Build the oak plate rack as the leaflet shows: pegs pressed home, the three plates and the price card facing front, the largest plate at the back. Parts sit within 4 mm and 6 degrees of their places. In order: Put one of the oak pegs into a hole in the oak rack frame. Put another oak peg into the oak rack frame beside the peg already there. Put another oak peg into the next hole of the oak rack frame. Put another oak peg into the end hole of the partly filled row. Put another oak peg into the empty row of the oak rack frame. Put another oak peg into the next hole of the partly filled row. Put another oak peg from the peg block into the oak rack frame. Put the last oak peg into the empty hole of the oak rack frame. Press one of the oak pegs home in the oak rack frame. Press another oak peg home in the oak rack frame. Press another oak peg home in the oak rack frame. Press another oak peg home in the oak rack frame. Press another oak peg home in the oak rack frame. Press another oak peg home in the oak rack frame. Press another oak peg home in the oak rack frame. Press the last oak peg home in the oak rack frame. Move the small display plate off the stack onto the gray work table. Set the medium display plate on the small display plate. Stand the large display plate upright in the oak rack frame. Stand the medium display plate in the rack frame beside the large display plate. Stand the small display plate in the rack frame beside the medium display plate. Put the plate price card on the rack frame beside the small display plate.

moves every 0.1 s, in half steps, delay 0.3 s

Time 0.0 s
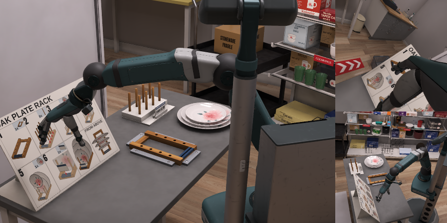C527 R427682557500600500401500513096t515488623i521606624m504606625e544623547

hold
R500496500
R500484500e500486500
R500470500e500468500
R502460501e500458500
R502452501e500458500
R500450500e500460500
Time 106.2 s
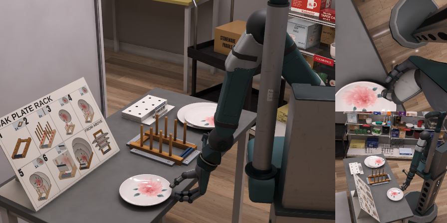C527 R513730566412546510544589486023t515528624i522563626m507569625e570595561

R516490606499532497500
R523490618499534497500
R529490622499534497500m500499500
R537490622499536497500
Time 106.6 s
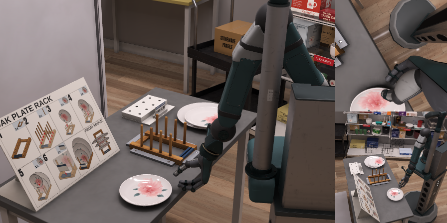C527 R514726580415547522543588480021t515529624i524565625m506565625e576592568

R545490621499536497500
R550490620498536496500
R556490618498536496500
R563492616499534497500
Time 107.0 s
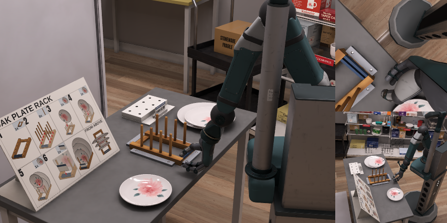C527 R521724606424549543539587468020t515529624i524565626m506564625e580591578

R568492612499534497500
R573490608498534496500
R581490602498534496500
R588492596498534499500
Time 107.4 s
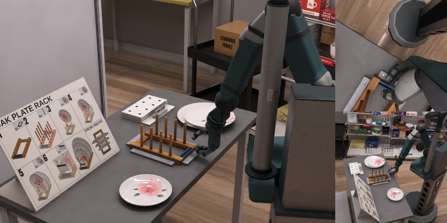C527 R534722631439552560531585458020t515529624i524565626m506564625e586591586

R586494588498532499500
R576500577498526499500
R550518555498518499500
R525532535500510500500
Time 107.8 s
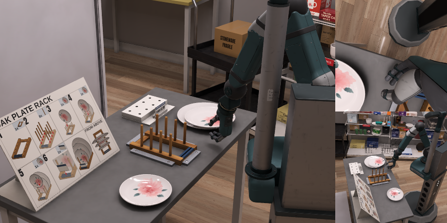C527 R551720652456554572521584450020t515529624i524565626m506564625e592591592

R508524520
R504508508
hold
hold
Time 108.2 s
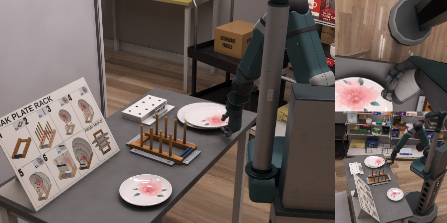C527 R559724662465555576516583447020t515529624i524565626m506564625e592594600

R498506511
R495512518
R491514521500502500500
R491512521
